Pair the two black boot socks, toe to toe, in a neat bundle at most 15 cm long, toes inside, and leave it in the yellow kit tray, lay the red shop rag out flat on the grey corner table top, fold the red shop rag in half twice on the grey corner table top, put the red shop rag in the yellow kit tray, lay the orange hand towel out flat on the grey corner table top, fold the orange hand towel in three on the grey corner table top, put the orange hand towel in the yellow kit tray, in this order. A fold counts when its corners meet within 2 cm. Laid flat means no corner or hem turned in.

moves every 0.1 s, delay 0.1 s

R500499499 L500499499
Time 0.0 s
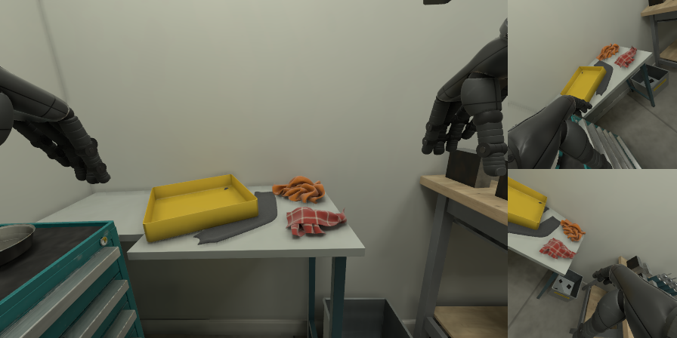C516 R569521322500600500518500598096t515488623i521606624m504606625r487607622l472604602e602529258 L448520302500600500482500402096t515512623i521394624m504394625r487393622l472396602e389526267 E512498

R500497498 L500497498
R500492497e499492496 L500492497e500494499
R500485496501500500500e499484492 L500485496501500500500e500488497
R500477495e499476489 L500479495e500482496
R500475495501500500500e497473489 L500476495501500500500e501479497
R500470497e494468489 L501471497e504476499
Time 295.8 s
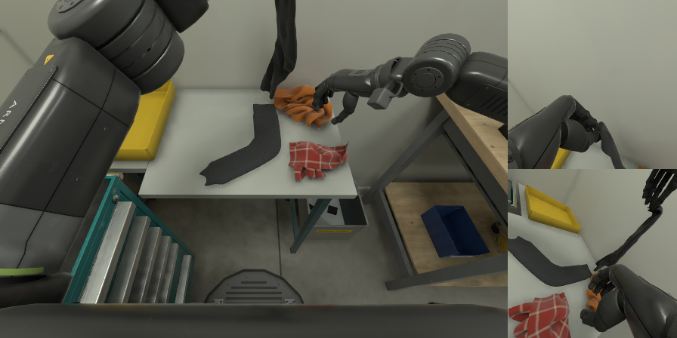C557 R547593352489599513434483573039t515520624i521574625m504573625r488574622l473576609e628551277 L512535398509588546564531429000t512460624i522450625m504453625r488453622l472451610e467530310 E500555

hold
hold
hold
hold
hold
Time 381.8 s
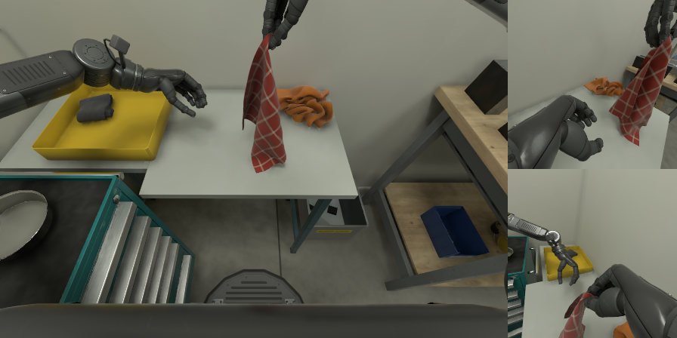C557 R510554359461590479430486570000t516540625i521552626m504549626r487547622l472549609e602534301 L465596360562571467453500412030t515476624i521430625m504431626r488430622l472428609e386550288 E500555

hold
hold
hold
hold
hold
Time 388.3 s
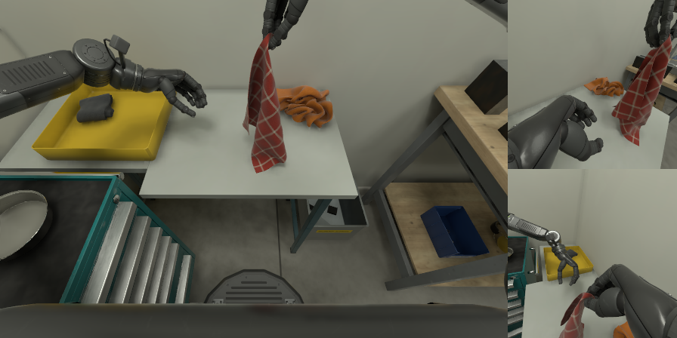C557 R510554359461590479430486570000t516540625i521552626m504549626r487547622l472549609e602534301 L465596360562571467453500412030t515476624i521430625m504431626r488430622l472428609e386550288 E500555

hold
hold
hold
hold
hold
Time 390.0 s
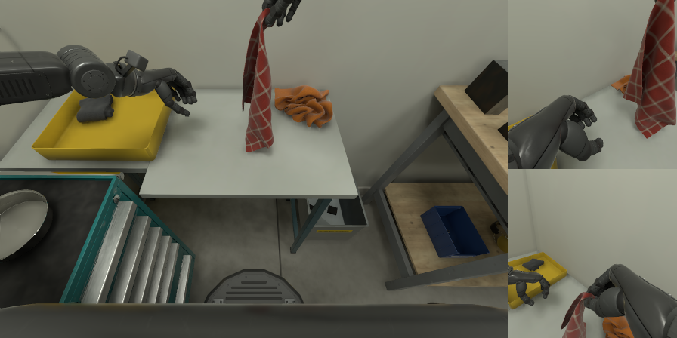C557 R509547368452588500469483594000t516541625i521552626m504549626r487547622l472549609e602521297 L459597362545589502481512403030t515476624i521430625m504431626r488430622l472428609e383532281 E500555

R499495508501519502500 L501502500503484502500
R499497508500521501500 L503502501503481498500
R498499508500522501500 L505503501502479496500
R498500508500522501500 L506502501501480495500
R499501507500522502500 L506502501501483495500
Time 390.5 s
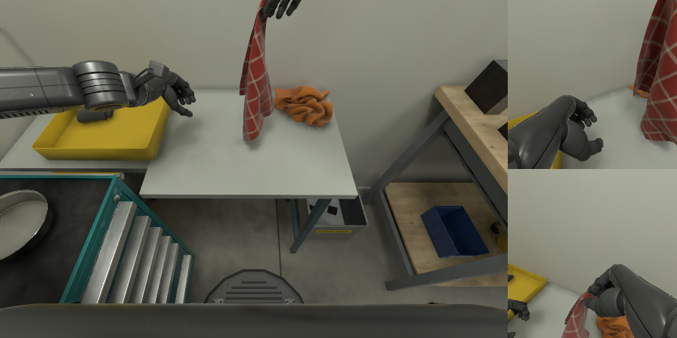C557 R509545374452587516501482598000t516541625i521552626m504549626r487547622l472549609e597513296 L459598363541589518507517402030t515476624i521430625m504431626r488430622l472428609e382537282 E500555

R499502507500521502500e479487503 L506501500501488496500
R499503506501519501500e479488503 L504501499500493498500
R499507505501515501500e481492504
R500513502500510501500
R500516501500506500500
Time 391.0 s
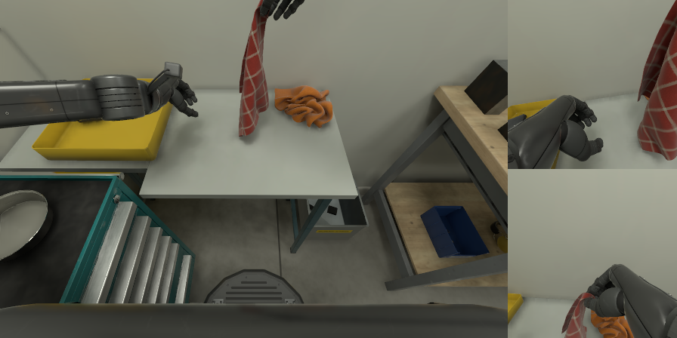C557 R508547378458585531532482593000t516541625i521552626m504549626r487547622l472549609e588508298 L461599364542587526525517405030t515476624i521430625m504431626r488430622l472428609e384541285 E500555

R501514500
R501509499
R501504498
R501501498
hold
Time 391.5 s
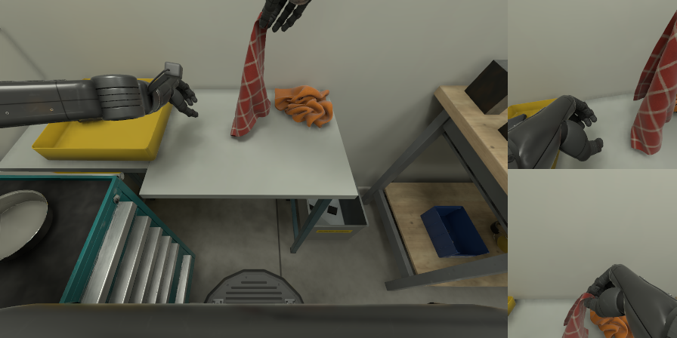C557 R508553379460585533537482591000t516541625i521552626m504549626r487547622l472549609e586509299 L461599364542587526525517405030t515476624i521430625m504431626r488430622l472428609e384541285 E500555

hold
hold
hold
hold
R502498498 L502498499
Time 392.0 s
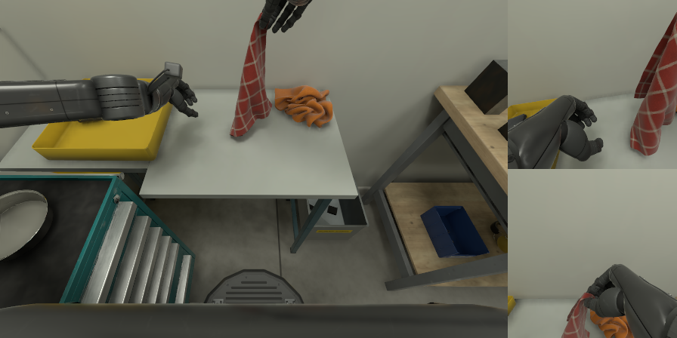C557 R508553379460585533537482591000t516541625i521552626m504549626r487547622l472549609e586510299 L461599364542587526525517405030t515476624i521430625m504431626r488430622l472428609e384541285 E500555

hold
hold
hold
hold
hold
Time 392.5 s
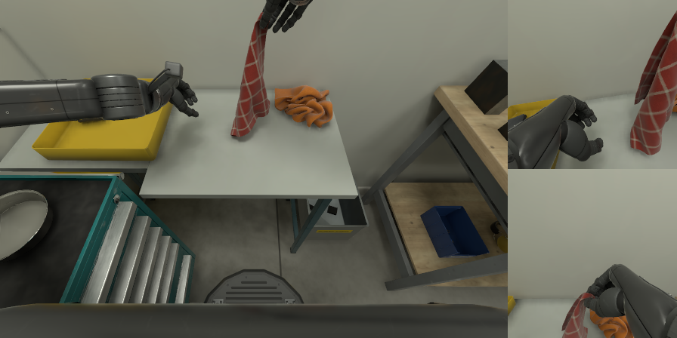C557 R508553378460585533537482591000t516541625i521552626m504549626r487547622l472549609e586509299 L461599364542587526525517405030t515476624i521430625m504431626r488430622l472428609e384541285 E500555

hold
hold
hold
hold
hold
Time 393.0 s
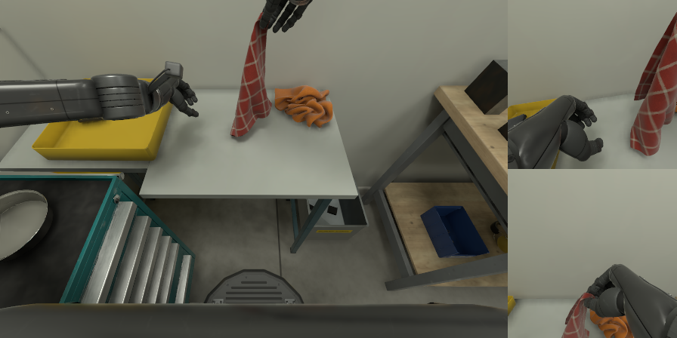C557 R508553378460585533537482591000t516541625i521552626m504549626r487547622l472549609e586509299 L461599364542587526525517405030t515476624i521430625m504431626r488430622l472428609e384541285 E500555

hold
hold
hold
hold
hold
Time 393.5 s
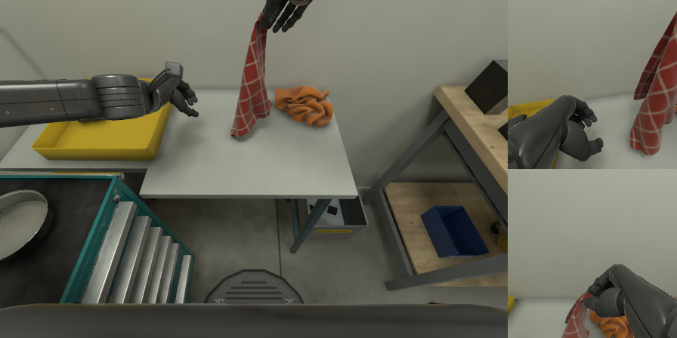C557 R508553378460585533537482591000t516541625i521552626m504549626r487547622l472549609e586509299 L461599364542587526525517405030t515476624i521430625m504431626r488430622l472428609e384541285 E500555

hold
hold
hold
hold
hold
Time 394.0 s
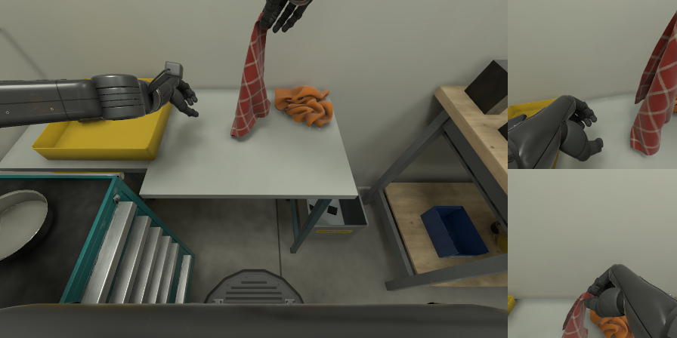C557 R508553378460585533537482591000t516541625i521552626m504549626r487547622l472549609e586509299 L461599364542587526525517405030t515476624i521430625m504431626r488430622l472428609e384541285 E500555

hold
hold
hold
hold
hold
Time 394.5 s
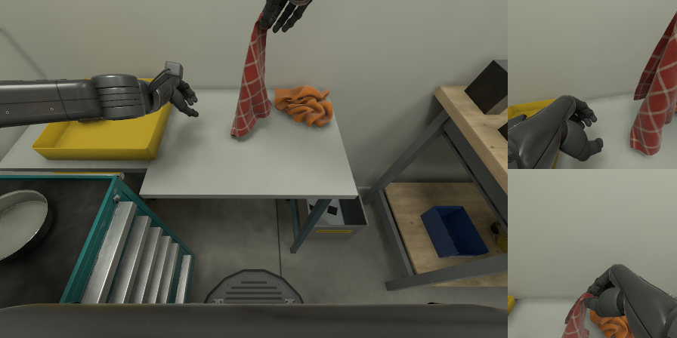C557 R508553378460585533537482591000t516541625i521552626m504549626r487547622l472549609e586509299 L461599364542587526525517405030t515476624i521430625m504431626r488430622l472428609e384541285 E500555

hold
hold
hold
hold
hold
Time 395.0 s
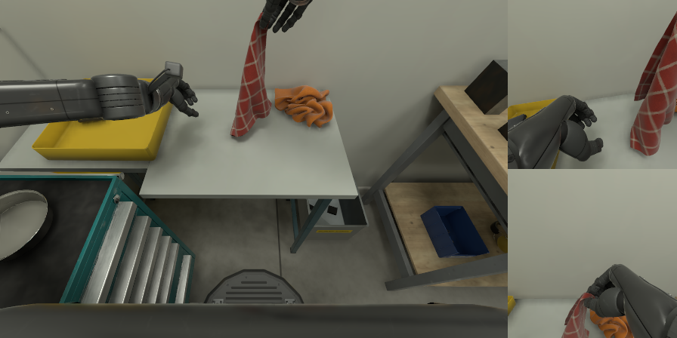C557 R508553378460585533537482591000t516541625i521552626m504549626r487547622l472549609e586509299 L461599364542587526525517405030t515476624i521430625m504431626r488430622l472428609e384541285 E500555

hold
hold
hold
hold
hold
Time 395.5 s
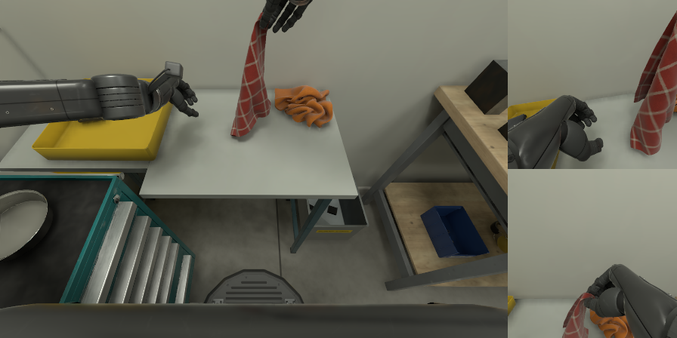C557 R508553378460585533537482591000t516541625i521552626m504549626r487547622l472549609e586509299 L461599364542587526525517405030t515476624i521430625m504431626r488430622l472428609e384541285 E500555

hold
hold
hold
hold
hold
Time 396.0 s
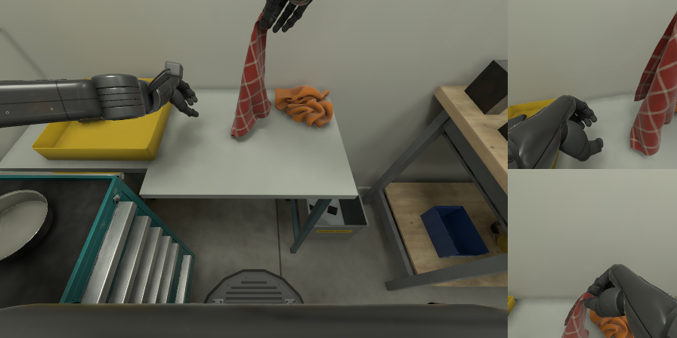C557 R508553378460585533537482591000t516541625i521552626m504549626r487547622l472549609e586509299 L461599364542587526525517405030t515476624i521430625m504431626r488430622l472428609e384541285 E500555

hold
hold
L505499504500500499500
L510499510500501497500
L518499520500502494500
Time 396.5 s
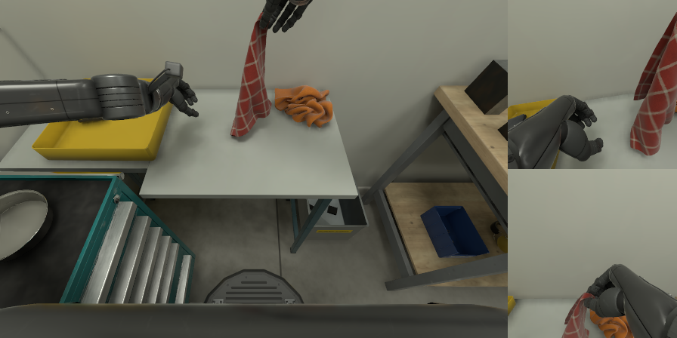C557 R508553378460585533537482591000t516541625i521552626m504549626r487547622l472549609e586509299 L462599364542587526525517405030t515476624i521430625m504431626r488430622l472428609e384541285 E500555

L524498527499503492500e520500521
L529498533499503490500
L532499534499503489500
L532500532499503487500
L531501529499503486500
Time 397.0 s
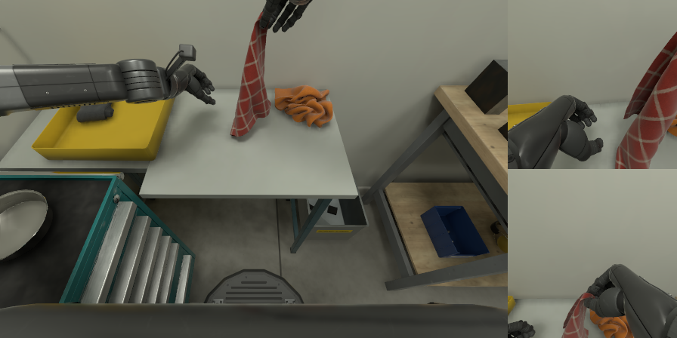C557 R508553378460585533537482591000t516541625i521552626m504549626r487547622l472549609e586509299 L473599377554581523523512403030t515476624i521430625m504431626r488430622l472428609e393542295 E500555

L529503524499502486500
L528505519499502487500e521516516
L527505514500501491500e521512514
L525504510500501495500e518510511
L523503506500500498500e516509509
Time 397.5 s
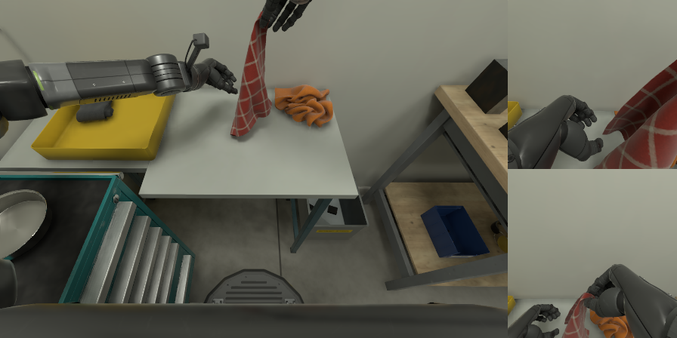C557 R508553378460585533537482591000t516541625i521552626m504549626r487547622l472549609e586509299 L487600388571568518520505402030t515476624i521430625m504431626r488430622l472428609e403548303 E500555

L520504504e516508509
L516501502e513505507
L510500501e508503504
Le504503502
hold
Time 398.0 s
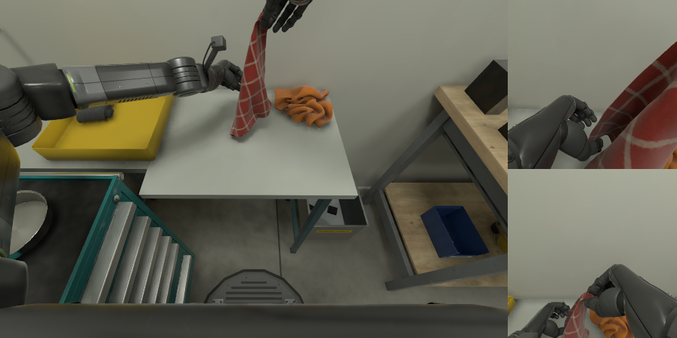C557 R508553378460585533537482591000t516541625i521552626m504549626r487547622l472549609e586509299 L496602391572567518520505402030t515476624i521430625m504431626r488430622l472428609e410552307 E500555

hold
L500499499
hold
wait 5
L500506498t500496500i500502500m500504499r500503500l500504500
L499511497t500495500i500504500m500506499r500505500l500505500
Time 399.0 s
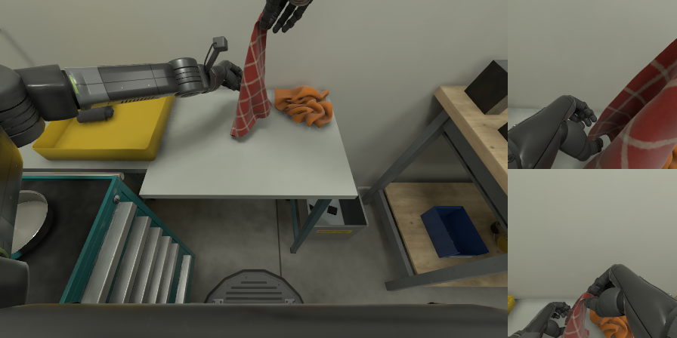C557 R508553378460585533537482591000t516541625i521552626m504549626r487547622l472549609e586509299 L496602391572567518521505402030t515476624i521430625m504431626r488430622l472428609e410552307 E500555

L498511497t500495500l500505500
Lt500495500i500504500m500504500r500505500l500505500
L500500499t500496500i500504500m500504500r500505500l500505500
Lt500496500i500504500m500504500r500505500l501505500
Lt500496500i500504500m500504500r500505500l501505500
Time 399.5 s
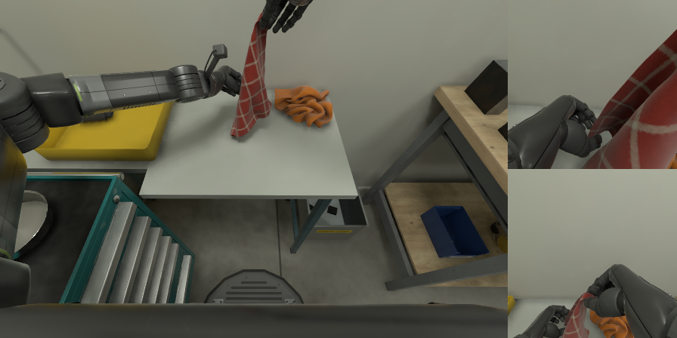C557 R508553378460585533537482591000t516541625i521552626m504549626r487547622l472549609e586509299 L496606391572567518521505402017t515469624i521436625m504438625r488437622l472436609e410555307 E500555

Lt500496500i500504500m500504500r500505500l500505500
Lt500496500i500504500m500504500r500505500l500505500
Lt500495500i500504500m500504500r500505500l500505500
Lt500495500i500504500m500504500r500505500l500505500
Lt500495500i500504500m500504500r500504500
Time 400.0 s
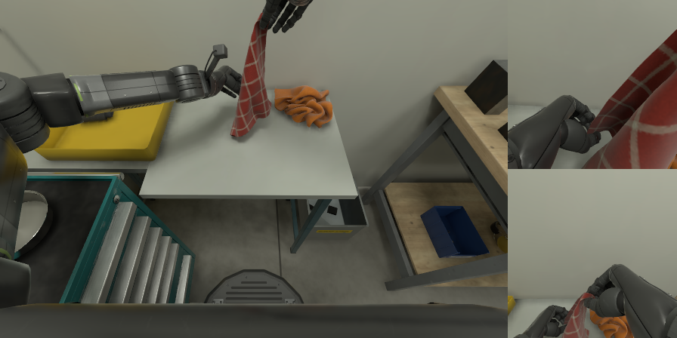C557 R508553378460585533537482591000t516541625i521552626m504549626r487547622l472549609e586509299 L496606391572567518521505402005t515463624i521442625m504444625r488445622l472444609e410555307 E500555

Lt500495500i500504500m500504500r500505500l500505500
Lt500495500i500505500m500504500r500505500l500504500
Lt500494500i500506500m500505500
Lt500493499i500507499m500505500
Lt500496498m500502499r500501500
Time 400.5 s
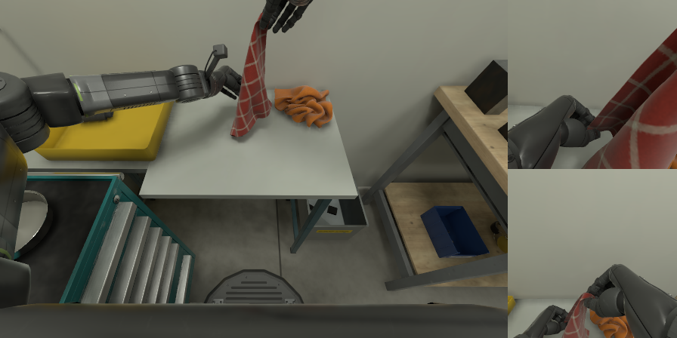C557 R508553378460585533537482591000t516541625i521552626m504549626r487547622l472549609e586509299 L496606391572567518521505402000t515460626i521446626m504449626r488452622l472450609e410555307 E500555

Lt501488496i500509497m500504498
Lt501481494i499511496m500505497
Lt502477493i499512496m500506498
hold
hold
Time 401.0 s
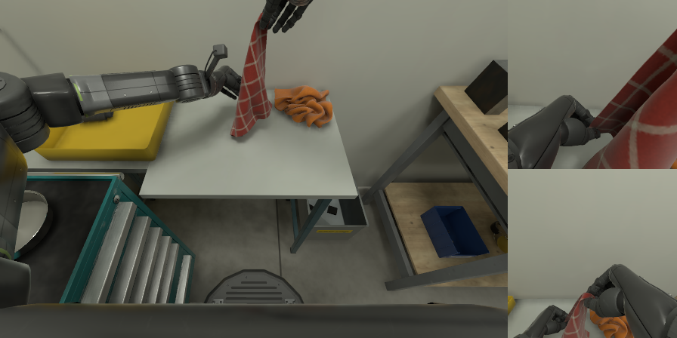C557 R508553378460585533537482591000t516541625i521552626m504549626r487547622l472549609e586509299 L496606391572567518521505402000t515459626i522447626m503451626r488453622l472451609e410555307 E500555

Li498512495
hold
hold
hold
hold
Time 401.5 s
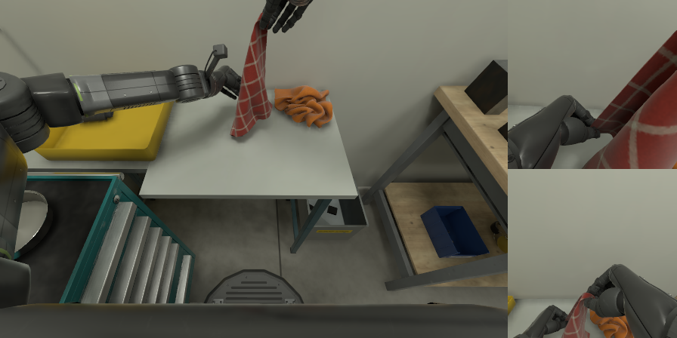C557 R508553378460585533537482591000t516541625i521552626m504549626r487547622l472549609e586509299 L496606391572567518521505402000t515459626i522449626m503452626r488453622l472451609e410555307 E500555

R501498500501498499500 L496495499502501501500
R503496502502495498500 L492489500503503503500
R506494504503491496500 L484481501506506507500
R507493505504488494500 L480474501508509510500e493462495
R509492506505486493500 L475470502509511512500
R509491507506485492500e511503496 L474468502509511512500
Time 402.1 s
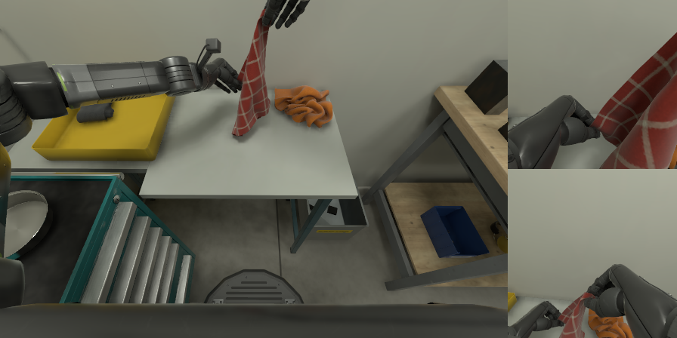C557 R510552380461586532526477594000t516541625i521552626m504549626r487547622l472549609e589510298 L491600391568571518513513402000t515459626i522449626m503452626r488453622l472451609e407548305 E500555

R510489507507484492500e511501496 L472466502510512513500
R509491507507484492500e510502497 L473468501510512513500
R508494506506485493500 L474470502509510512500
R507495506505487494500 L478473502508509510500e516460491
R505497507505488494500 L480474501508509510500e506475491
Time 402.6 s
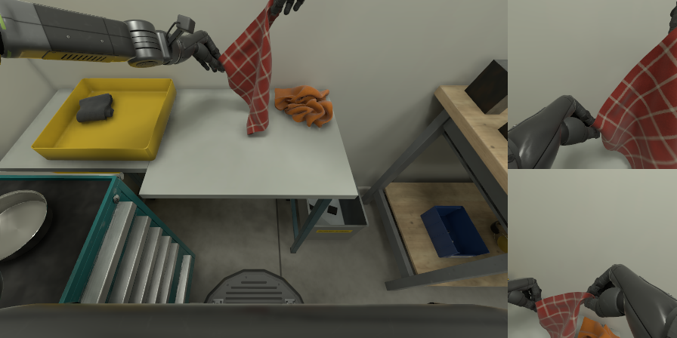C557 R514548384464588531499466594000t515541625i521552626m504549626r487547622l472549609e594512296 L477586393556581519491528405000t514459626i522449626m503452626r488453622l472451609e410522301 E500555

R502502508505487493500 L481474500508510511500e497485490
R500507508506485492500 L480472499509510513500e494489491
R499510509506484491500 L480471500510511513500e493490490
R499511509507484492500 L482471499510512513500e494491491
R499513509506484492500 L483471499510512513500e495492491
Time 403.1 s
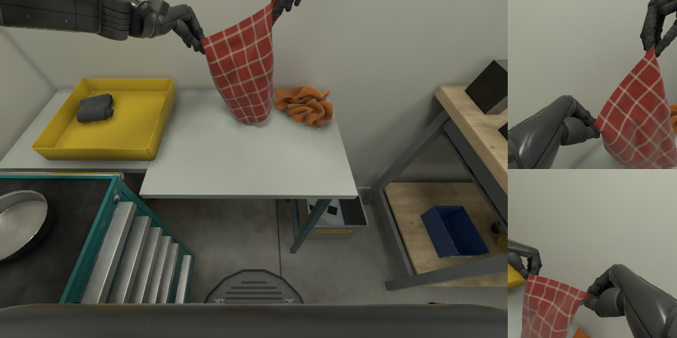C557 R515550388468590531473460588000t515541625i521552626m504549626r487547622l472549609e595516298 L467574394543587523470538412000t514459626i522449626m503452626r488453622l472451609e410513295 E500555

R499513509506484492500 L483471499510511513500e494494492
R499512509506485492500 L483472499509511512500e492497493
R498510507506486493500 L485474500508510510500e492500494
R499508505504490495500 L489481499506507508500e494501497
R500505502503493496500 L493489499504505505500e496502498
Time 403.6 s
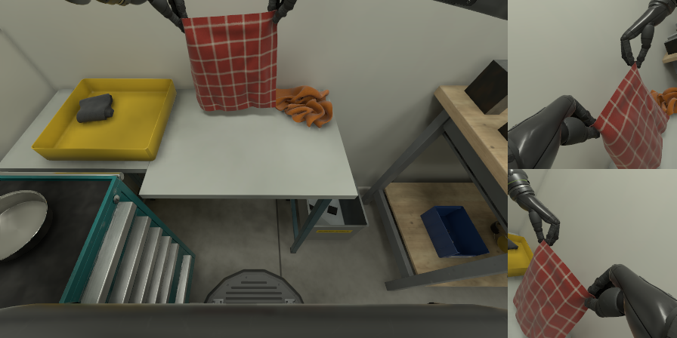C557 R514556393472590532447457574000t515541625i521552626m504549626r487547622l472549609e595524303 L459561394530591530447542426000t514458626i522449626m503452626r488453622l472451609e406510291 E500555

R501501501
L499497499501501501500
hold
hold
hold
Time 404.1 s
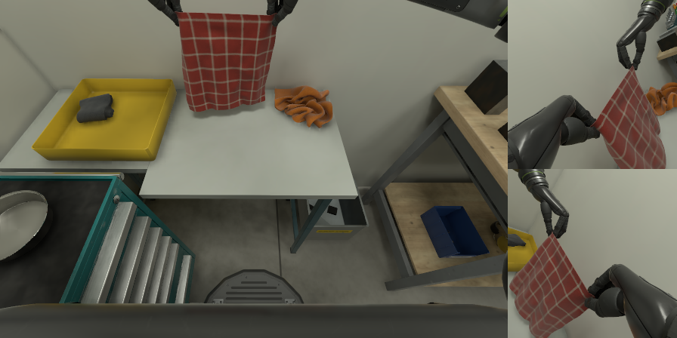C557 R514558394473591532441458569000t515541625i521552626m504549626r487547622l472549609e594527304 L457558394527591532442542430000t514458626i522449626m503452626r488453622l472451609e405510291 E500555

hold
hold
hold
hold
R501499498
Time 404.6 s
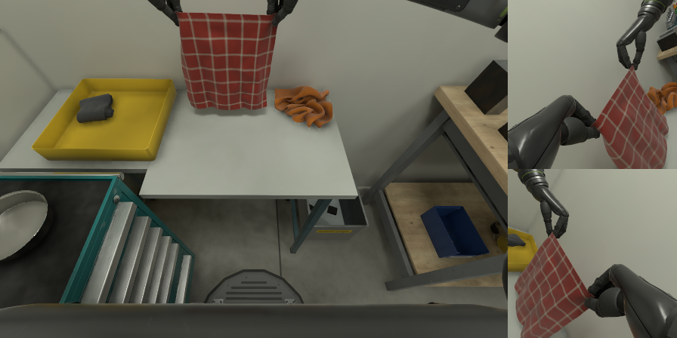C557 R514558394473591533442458569000t515541625i521552626m504549626r487547622l472549609e594527304 L457558394527591532442542430000t514458626i522449626m503452626r488453622l472451609e405510291 E500555

hold
hold
hold
hold
hold
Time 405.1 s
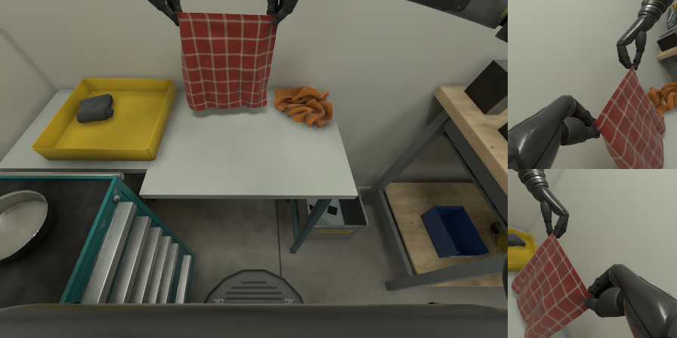C557 R514558394473591533442458569000t515541625i521552626m504549626r487547622l472549609e594527304 L457558394527591532442542430000t514458626i522449626m503452626r488453622l472451609e405510291 E500555

hold
hold
hold
hold
hold
